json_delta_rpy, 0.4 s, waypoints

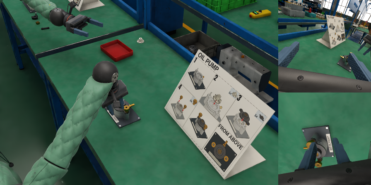R 779 -443 112, 18 15 -97, -96 -18 -21, 36. L 815 6 228, 65 -76 -7, -76 -65 5, 110. Camera 536 -1365 966, 27 73 -63, 94 -35 -1

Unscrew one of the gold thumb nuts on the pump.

{"right": {"position": {"x": 53.7, "y": 33.0, "z": -14.5}, "rotation": {"roll": -9.1, "pitch": 10.4, "yaw": -24.7}}, "left": {"position": {"x": -1.1, "y": 0.0, "z": 0.8}, "rotation": {"roll": -0.1, "pitch": -0.1, "yaw": 0.0}}}
